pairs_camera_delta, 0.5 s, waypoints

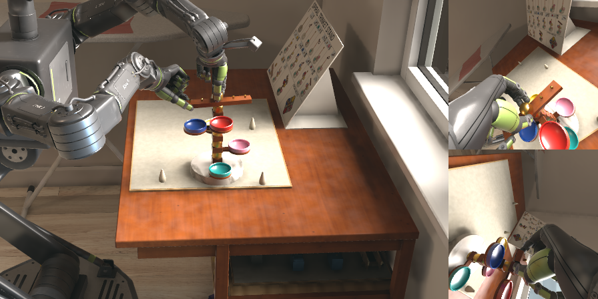R -91 -116 1721, 72 54 44, -14 -51 85, 9, tips 16 30 124, 17 63 125, 7 45 62, -11 43 56, -22 42 51. L -16 -141 1720, -1 86 51, -4 51 -86, 21, tips 14 -28 125, 24 -64 126, 6 -64 126, -10 -40 66, -21 -39 59. Base. Camera 982, 2 -86 -50

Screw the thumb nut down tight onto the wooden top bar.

R: position x=+0 y=+0 z=+1 rotation rx=+0.0 ry=-0.1 rz=+0.0 grip=-9 thumb thumb_x=+4 thumb_y=+22 thumb_z=-8 index index_x=+2 index_y=-21 index_z=-8 middle middle_x=+0 middle_y=+0 middle_z=+0 ring ring_x=+0 ring_y=+0 ring_z=+0 little little_x=+1 little_y=+0 little_z=+0 | L: position x=+0 y=-1 z=+1 rotation rx=-1.4 ry=+38.1 rz=+23.0 grip=-18 thumb thumb_x=+3 thumb_y=-21 thumb_z=-7 index index_x=-2 index_y=+11 index_z=-3 middle middle_x=+0 middle_y=+11 middle_z=-5 ring ring_x=+0 ring_y=+0 ring_z=-5 little little_x=+1 little_y=+0 little_z=-3
